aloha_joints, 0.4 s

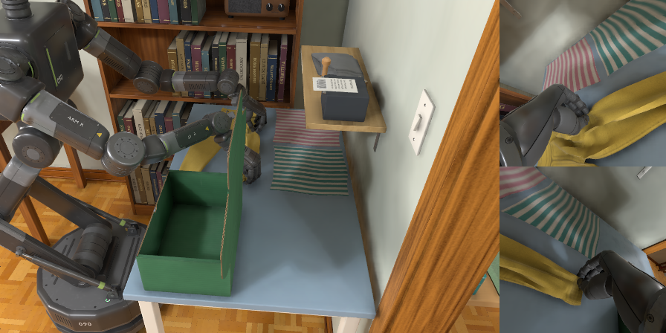R joints 56 9 -65 60 19 -70 66, 614 -64 776, -3 1 -100, 97 -25 -3, 0, tips 17 48 121, 22 59 126, 4 52 123, -12 50 122, -28 52 109. L joints 42 12 -22 61 11 -64 21, 640 221 775, -3 -1 -100, -99 -11 3, 0, tips 15 -42 123, 21 -56 125, 4 -55 125, -12 -51 121, -28 -53 109. Torso joints 310. Base. Camera 605 -1078 1623, 1 78 -62, 100 0 1
[0.740, 0.208, -0.380, 1.062, 0.195, -1.109, 0.363, 0.00, 0.015, -0.042, 0.123, 0.021, -0.056, 0.125, 0.004, -0.055, 0.125, -0.012, -0.051, 0.121, -0.028, -0.053, 0.109, 0.974, 0.155, -1.135, 1.054, 0.330, -1.216, 1.155, 0.00, 0.017, 0.048, 0.121, 0.022, 0.059, 0.126, 0.004, 0.052, 0.123, -0.012, 0.050, 0.122, -0.028, 0.052, 0.109, 0.310, 0.000, 0.000, 0.000]

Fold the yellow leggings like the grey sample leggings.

[0.738, 0.226, -0.375, 1.119, 0.216, -1.140, 0.339, 0.00, 0.017, -0.053, 0.118, 0.021, -0.046, 0.122, 0.004, -0.051, 0.123, -0.012, -0.049, 0.121, -0.028, -0.051, 0.109, 0.969, 0.196, -1.130, 1.170, 0.319, -1.291, 1.174, 0.00, 0.018, 0.065, 0.114, 0.020, 0.041, 0.120, 0.005, 0.048, 0.122, -0.012, 0.050, 0.122, -0.027, 0.053, 0.109, 0.310, 0.000, 0.000, 0.000]
